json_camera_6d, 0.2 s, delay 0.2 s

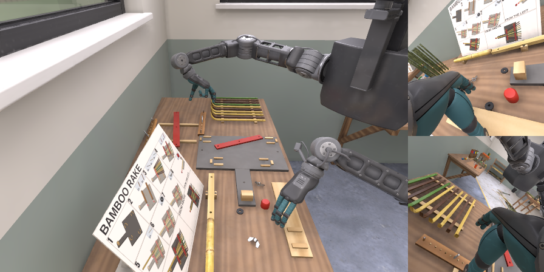R -11 -189 1256, -1 84 54, 100 5 -6, 96, tips 15 -12 123, 23 106 124, 6 106 125, -10 40 66. L 262 231 772, 0 84 53, 79 -33 52, 96, tips 15 12 123, 21 -106 124, 4 -106 125, -13 -107 122. Base. Camera 650, 0 -84 -54
{"right": {"position": [-0.011, -0.189, 1.256], "rotation": [0.076, -0.542, 0.837, 0.997, 0.050, -0.058], "gripper": 0.096, "thumb": [0.015, -0.012, 0.123], "index": [0.023, 0.106, 0.124], "middle": [0.006, 0.106, 0.125], "ring": [-0.010, 0.040, 0.066]}, "left": {"position": [0.262, 0.231, 0.772], "rotation": [-0.619, -0.419, 0.664, 0.785, -0.332, 0.523], "gripper": 0.096, "thumb": [0.015, 0.012, 0.123], "index": [0.021, -0.106, 0.124], "middle": [0.004, -0.106, 0.125], "ring": [-0.013, -0.107, 0.122]}, "base": [0.000, 0.000, 0.000]}

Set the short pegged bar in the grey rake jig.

{"right": {"position": [-0.010, -0.192, 1.255], "rotation": [0.060, -0.536, 0.842, 0.998, 0.030, -0.052], "gripper": 0.096, "thumb": [0.015, -0.012, 0.123], "index": [0.023, 0.106, 0.124], "middle": [0.005, 0.106, 0.125], "ring": [-0.010, 0.040, 0.066]}, "left": {"position": [0.262, 0.231, 0.772], "rotation": [-0.619, -0.419, 0.664, 0.785, -0.333, 0.522], "gripper": 0.096, "thumb": [0.015, 0.012, 0.123], "index": [0.021, -0.106, 0.124], "middle": [0.004, -0.106, 0.125], "ring": [-0.013, -0.107, 0.122]}, "base": [0.000, 0.000, 0.000]}
